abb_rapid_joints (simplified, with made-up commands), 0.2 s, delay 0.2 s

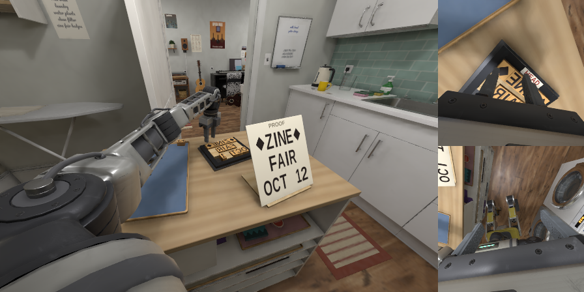R joints 164 32 -117 89 -31 110 -128, 300 -163 430, 0 0 -100, 0 -100 0, 110. L joints 78 50 -56 38 -118 99 87, 522 545 71, -1 7 -100, 97 22 0, 45. Torso joints 339. Base. Head 45 32. Camera 104 63 414, 60 60 -52, 71 -71 0
T_ROB_R: MoveAbsJ [164.2,32.0,-117.3,88.6,-30.5,110.3,-127.9], v10, fine, tool0;
T_ROB_R: g_MoveTo 110.0;
T_ROB_L: MoveAbsJ [78.5,49.5,-56.2,38.4,-118.5,98.6,87.0], v10, fine, tool0;
T_ROB_L: g_MoveTo 44.7;
Set_torso [338.9];
Set_base [0.0,0.0,0.0];
Set_head [45.0,31.6];

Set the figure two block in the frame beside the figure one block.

T_ROB_L: MoveAbsJ [73.3,64.8,-57.1,43.5,-113.5,88.4,35.3], v400, fine, tool0;
Set_head [44.9,31.6];
